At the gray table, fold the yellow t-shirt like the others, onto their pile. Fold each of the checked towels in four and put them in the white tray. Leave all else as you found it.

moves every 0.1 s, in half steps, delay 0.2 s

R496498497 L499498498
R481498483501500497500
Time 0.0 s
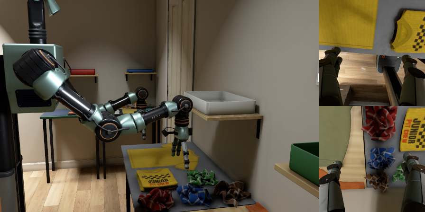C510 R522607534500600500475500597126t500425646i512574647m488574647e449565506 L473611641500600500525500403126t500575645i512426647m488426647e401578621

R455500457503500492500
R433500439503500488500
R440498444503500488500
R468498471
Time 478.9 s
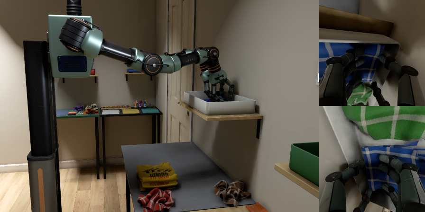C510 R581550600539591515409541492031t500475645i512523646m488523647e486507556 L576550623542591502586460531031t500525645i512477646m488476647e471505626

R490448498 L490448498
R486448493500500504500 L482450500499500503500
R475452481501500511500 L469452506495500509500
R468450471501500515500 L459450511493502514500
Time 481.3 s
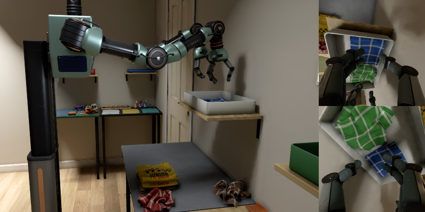C510 R572527584520597512409514539045t500469645i512530646m488530647e491501550 L561524627525597494592479533031t500525645i512477646m488476647e473500630

R503506483504536503500
R504504485504536505500
R502504486504536505500
R502504486504536505500
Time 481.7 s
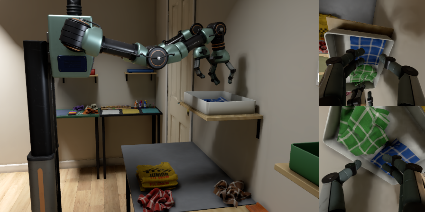C510 R574529580520597509422511562045t500469645i512530646m488530647e492501549 L561524627525597494592479533031t500525645i512477646m488476647e473500629

R504506485504536503500
R504504485504536503500
R503506483504536505500
R503504483504536505500
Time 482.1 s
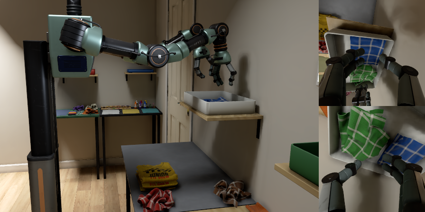C510 R575530578519598507441506580045t500469645i512530646m488530647e493499547 L561524627525597494592479533031t500525645i512477646m488476647e473500629

R503506483504534503500
R503506483504534503500
R501506484504534503500
R499502489504522503500
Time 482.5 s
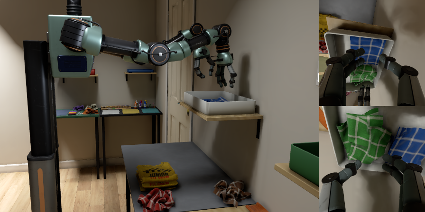C510 R577531574518598505463502593045t500469645i512531646m488530647e494497546 L561524627525597494592479533031t500525645i512477646m488476647e473500629

R496500495501508502500
hold
R494498501
hold
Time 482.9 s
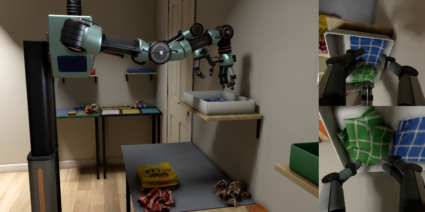C510 R578533572517599504479500598045t500469645i512530646m488530647e495496545 L561524627525597494592479533031t500525645i512477646m488476647e473500629

R494498501500498500500t500501500m500499500
R490500502498484501500i500499500m500499500 L494496505
R485502505496470502500m500499500 L492496511
R481504507496464502500m500501500 L491496513
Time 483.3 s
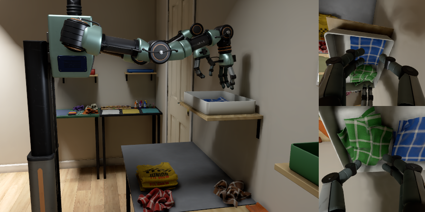C510 R578533572516599504478500598045t500469645i512530646m488530647e495495545 L561524627525597494592479533031t500525645i512477646m488476647e473500629

R479506508496464502500 L491496513
R481504507496464502500 L490496511
R481504507496464502500 L490496511
R480504505496462502500 L491496513
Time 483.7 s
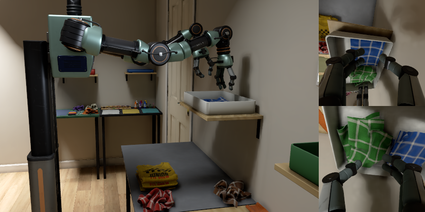C510 R575534574514599505457502590043t500469645i512530646m488530647e494498545 L560523629525597494592478533031t500525645i512477646m488476647e473501631

R480506505495462504500 L493496512
R483504506495464504500 L493496512
R484502508496464502500 L490496511
R484502508496464502500 L490496511
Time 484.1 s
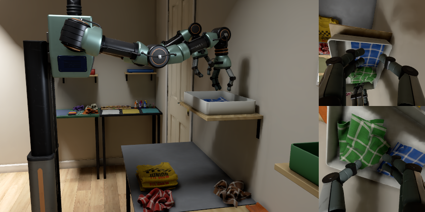C510 R572535575511599505434503575044t500469645i512530646m488530647e493499546 L559523632525597494592479533031t500525645i512477646m488476647e473502632

R481504507496462502500 L492494511
R483504506496464502500 L493494512
R483506506496464502500 L493494512
R483504506495464503500 L490496511
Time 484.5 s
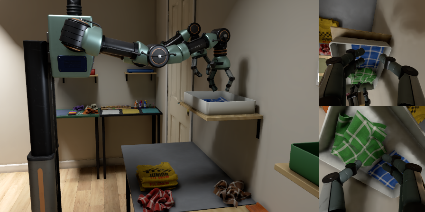C510 R570536577508600505417504555044t500469645i512530646m488530647e493500547 L558523634525597494592479533031t500525645i512477646m488476647e472503633

R483504506495464504500 L490496511
R483504506497464504500 L493496512
R481504507496462502500 L493496512
R481506507496464502500 L492496511
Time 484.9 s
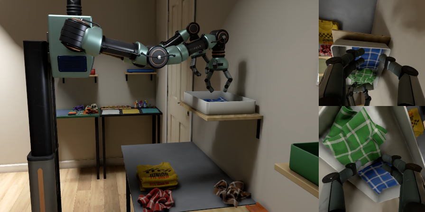C510 R567538579504600504405503531044t500469645i512530646m488530647e492500548 L557522637525597494592478533031t500525645i512477646m488476647e472504635

R481504507495464503500 L490496511
R480504505495464503500 L491494513
R483504506496466502500 L491496513
R486502504498478501500
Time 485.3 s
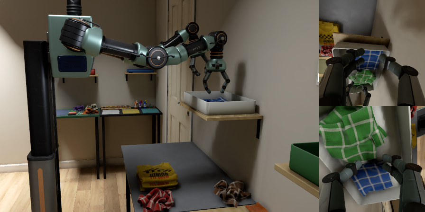C510 R564539580502600502400502505044t500469645i512530646m488530647e491501550 L556522639525597494592479533031t500525645i512477646m488476647e472504636

Rm500499500
R495498498500498500500
hold
hold
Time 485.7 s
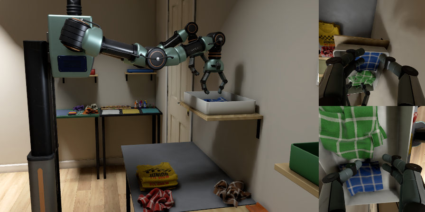C510 R562540581501600500401501489044t500469645i512530646m488530647e490502551 L555521641525597494592479533031t500525645i512477646m488476647e472505638

hold
hold
L497496499
hold
hold
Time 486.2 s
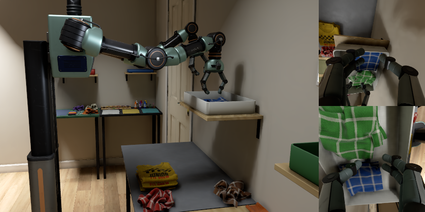C510 R562540581500600500401500489043t500469645i512530646m488530647e490502551 L555521641525597494592479533031t500525645i512477646m488476647e472505638

hold
B504500500
B512500500
B523500500
B526500500
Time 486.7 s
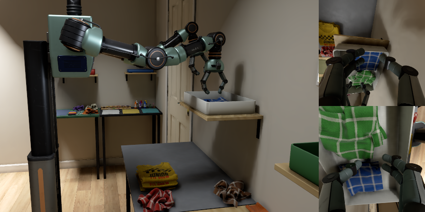C510 R563540581501600500401501489043t500469645i512530646m488530647e491502551 L556521641525597494592478533031t500525645i512477646m488476647e472505638

B522500500
hold
hold
hold
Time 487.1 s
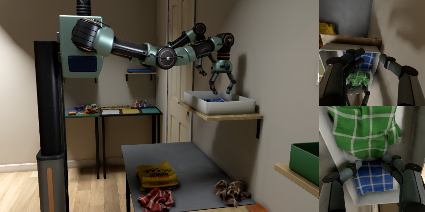C510 R574541584500600500401500489043t500469645i512530646m488530647e500501553 L567522644524597493592479533031t500525645i512477646m488476647e481504640

hold
hold
hold
hold
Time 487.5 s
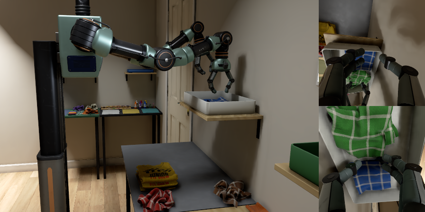C510 R570539583501600500401501489043t500469645i512530646m488530647e500503553 L563520643526596494592478533031t500525645i512477646m488476647e481505639

hold
hold
hold
R487510500500500500500 L488494497
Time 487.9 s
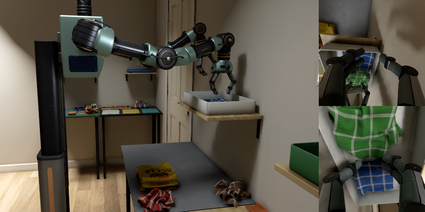C510 R573541584500600500401500489043t500469645i512530646m488530647e500501553 L566522644524597494592479533031t500525645i512477646m488476647e482504640

R493530503
R499546503
R501546502
R499542498
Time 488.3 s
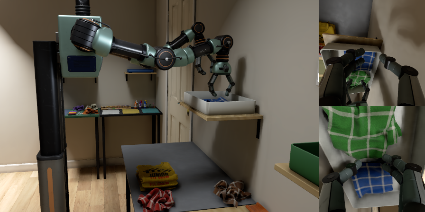C510 R572544584500600500401500489043t500469645i512530646m488530647e500502553 L564521643525597494592478533031t500525645i512477646m488476647e482505640

R495530498
R494518496
R492512497
R492508497
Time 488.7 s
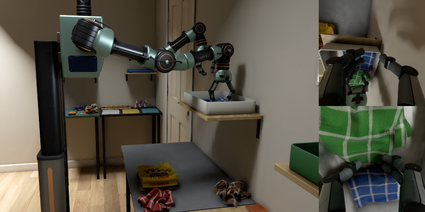C510 R573553584500600500401500489043t500469645i512530646m488530647e499504553 L566521643525597494592479533031t500525645i512477646m488476647e482505640

R495502498 L497498499
hold
hold
hold
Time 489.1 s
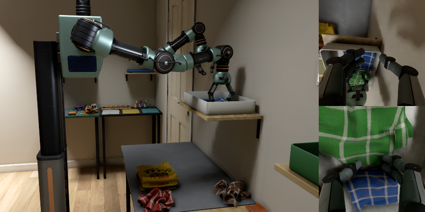C510 R572554584500600500401500489043t500469645i512530646m488530647e499505553 L565521643525597494592479533031t500525645i512477646m488476647e482505640

hold
R495500498
R495502498
R495502498
hold
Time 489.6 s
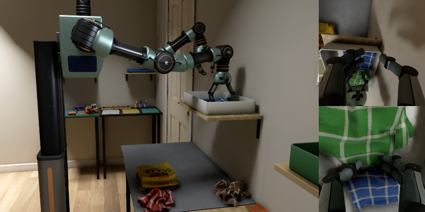C510 R572554584500600500401500489043t500469645i512530646m488530647e499505553 L565521643525597494592479533031t500525645i512477646m488476647e482504640

R495500498
hold
R495500498
R495500498
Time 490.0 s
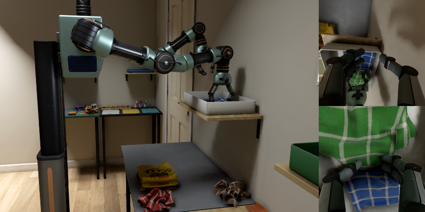C510 R573555584500600500401500489043t500469645i512530646m488530647e499505553 L565521643525597494592479533031t500525645i512477646m488476647e482504640

R494500496
hold
hold
hold
